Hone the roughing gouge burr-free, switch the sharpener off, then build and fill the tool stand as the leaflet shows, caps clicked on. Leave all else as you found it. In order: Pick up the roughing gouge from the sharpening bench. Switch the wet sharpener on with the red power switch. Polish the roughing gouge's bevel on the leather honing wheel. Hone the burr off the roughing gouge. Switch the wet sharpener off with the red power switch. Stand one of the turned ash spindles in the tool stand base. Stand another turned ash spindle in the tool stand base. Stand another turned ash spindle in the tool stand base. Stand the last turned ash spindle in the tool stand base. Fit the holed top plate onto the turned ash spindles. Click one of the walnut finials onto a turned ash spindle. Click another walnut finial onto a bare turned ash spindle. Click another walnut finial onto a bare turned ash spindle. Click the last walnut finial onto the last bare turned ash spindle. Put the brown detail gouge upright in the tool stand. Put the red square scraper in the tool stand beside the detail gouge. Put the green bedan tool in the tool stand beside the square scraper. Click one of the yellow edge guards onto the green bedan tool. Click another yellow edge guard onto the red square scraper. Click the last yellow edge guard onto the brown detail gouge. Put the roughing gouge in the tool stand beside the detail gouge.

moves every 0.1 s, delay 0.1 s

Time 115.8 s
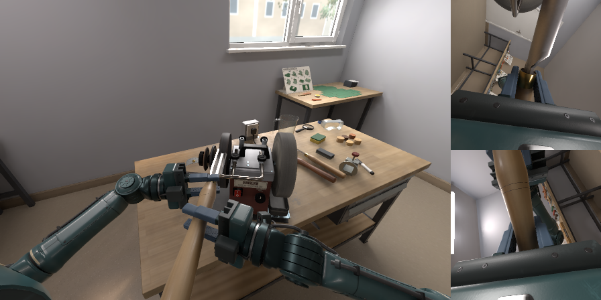C533 R478581309409504541498599485031e597591261 L494585338600500507499401516026e397599274 E516532

hold
hold
hold
hold
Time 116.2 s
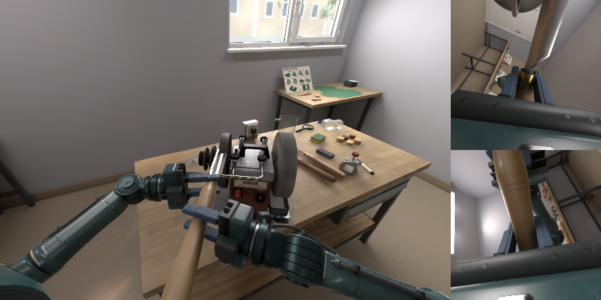C533 R478581309409505541498599484030e598591261 L494585338600499507498401516026e397600274 E516532

hold
hold
hold
hold
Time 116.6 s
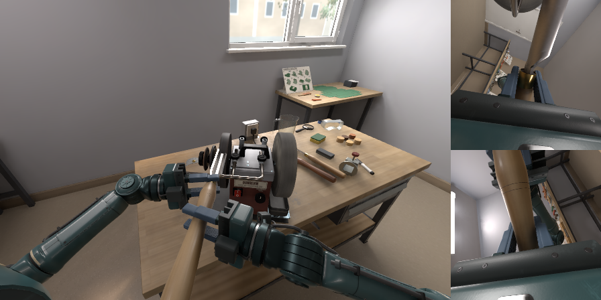C533 R478581309409504541498599484031e597591261 L494585338600499507498401516026e397600274 E516532

hold
hold
hold
R500500502
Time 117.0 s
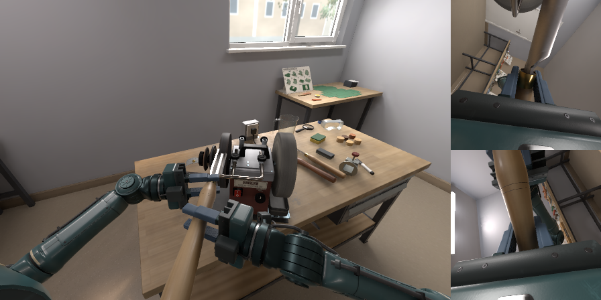C533 R478581309409504541498599484031e597591261 L494585338600500507498401516026e397600274 E516532

R500500503 L499501501
R500501503
hold
hold
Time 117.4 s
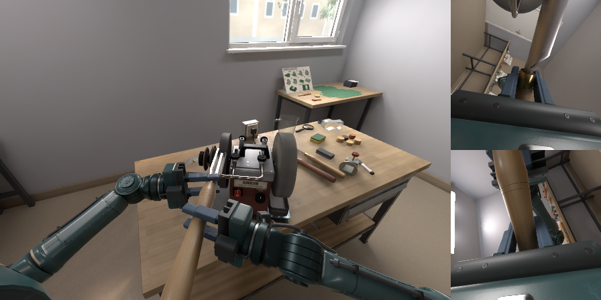C533 R478581310409504541498599485030e597591261 L494585339600500507498401516026e397600274 E516532

R501500502
hold
hold
hold
